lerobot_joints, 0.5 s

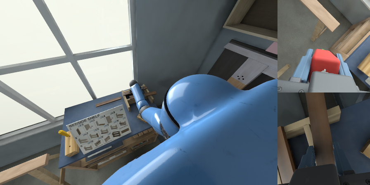R joints 25 30 63 -28 -90 94, 529 -543 990, -16 -45 -88, -87 48 -9, 39. L joints 37 36 89 8 -105 -19, 578 546 1166, 35 9 -93, 24 -97 0, 46. Torso joints 835. Base. Head -43 48. Camera 87 -56 1759, 48 -46 -75, -69 -73 0
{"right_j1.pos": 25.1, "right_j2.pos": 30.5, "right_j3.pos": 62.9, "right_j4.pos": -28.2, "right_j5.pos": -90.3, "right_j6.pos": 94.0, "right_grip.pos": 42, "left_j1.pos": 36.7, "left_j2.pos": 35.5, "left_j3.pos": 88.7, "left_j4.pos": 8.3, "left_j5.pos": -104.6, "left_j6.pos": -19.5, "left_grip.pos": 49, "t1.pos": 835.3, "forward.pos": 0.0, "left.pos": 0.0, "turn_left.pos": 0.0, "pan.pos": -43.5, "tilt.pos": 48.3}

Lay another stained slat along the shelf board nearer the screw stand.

{"right_j1.pos": 20.5, "right_j2.pos": 29.3, "right_j3.pos": 61.8, "right_j4.pos": -28.2, "right_j5.pos": -91.1, "right_j6.pos": 89.2, "right_grip.pos": 31, "left_j1.pos": 36.6, "left_j2.pos": 35.3, "left_j3.pos": 89.4, "left_j4.pos": 8.3, "left_j5.pos": -105.0, "left_j6.pos": -19.3, "left_grip.pos": 39, "t1.pos": 835.4, "forward.pos": 0.0, "left.pos": 0.1, "turn_left.pos": 0.0, "pan.pos": -43.5, "tilt.pos": 48.3}
